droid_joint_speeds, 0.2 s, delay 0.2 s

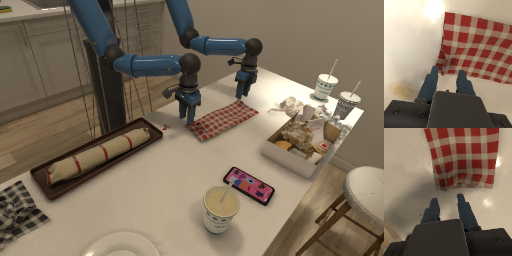R joints -21 20 86 0 -105 -64, 530 -42 978, 3 1 -100, 100 -9 2, 35. L joints 9 23 82 0 -104 -15, 570 289 977, 1 0 -100, -11 -99 0, 36. Torso joints 808. Base. Camera 1043 -637 1560, -49 61 -63, 73 68 9

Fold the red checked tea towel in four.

[0.53, -0.11, 0.32, 0.42, -0.10, -0.44, 0.39, -0.28, -0.07, 0.34, 0.00, -0.16, 0.26, 0.62, 0.000, 0.000, 0.000, 0.00]
